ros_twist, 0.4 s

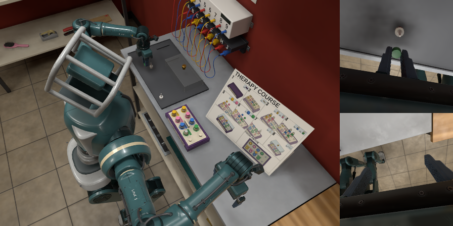R 321 -452 1048, 0 0 -100, 0 -100 0, 110. L 378 412 864, 0 0 -100, 3 -100 0, 19. Base. Camera 20 -622 1937, 25 50 -83, 89 -45 0

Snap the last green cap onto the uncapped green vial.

right_twist: {linear: {x: 0.000, y: 0.000, z: 0.000}, angular: {x: 0.00, y: 0.00, z: 0.00}}
right_gripper: {position: 0.110}
left_twist: {linear: {x: -0.004, y: -0.222, z: 0.073}, angular: {x: 0.00, y: 0.00, z: 0.00}}
left_gripper: {position: 0.010}
cmd_vel: {linear: {x: 0.000, y: 0.000}, angular: {z: 0.000}}
